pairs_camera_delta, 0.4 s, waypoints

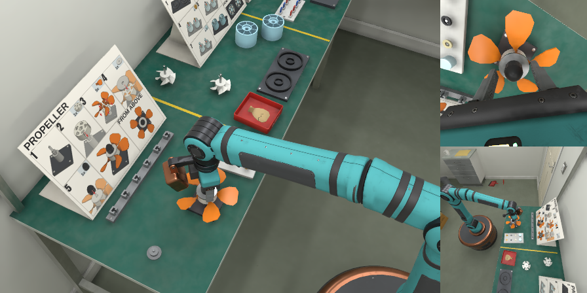R -37 112 1179, -2 58 81, 24 79 -56, 62. Camera 1920, 2 -58 -81

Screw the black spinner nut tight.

position x=+2 y=-27 z=-41 rotation rx=-0.1 ry=+1.0 rz=+1.4 grip=+17
